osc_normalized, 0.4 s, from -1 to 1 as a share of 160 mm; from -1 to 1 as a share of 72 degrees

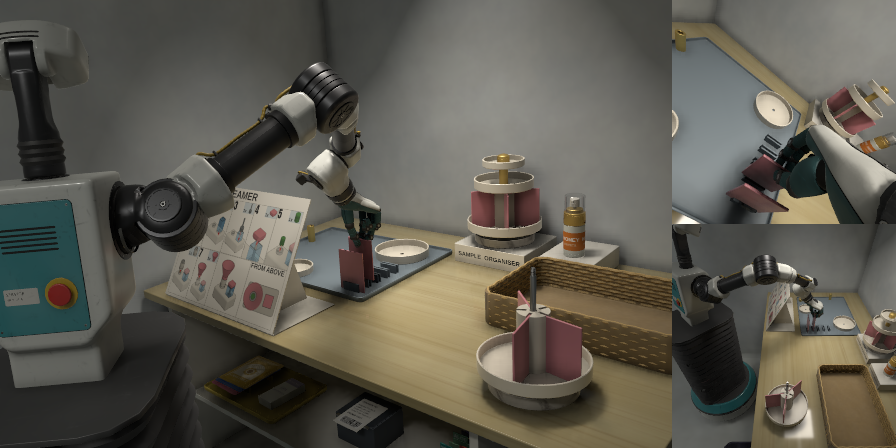R 512 -504 919, 0 0 -100, 70 -71 0, 0, tips 16 41 124, 22 55 123, 4 55 122, -10 40 66, -22 39 60. Base. Camera -955 -439 1399, 96 -1 -28, -3 -100 -9

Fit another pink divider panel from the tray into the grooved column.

[-0.051, -0.058, 0.294, 0.011, -0.001, -0.153, 1.00, 0.000, 0.000, 0.000, 0.000, 0.000, 0.000, 0.000, 0.000, 0.000, 0.000, 0.000, 0.000, 0.000, 0.000, 0.000, 0.000, 0.000, 0.000]
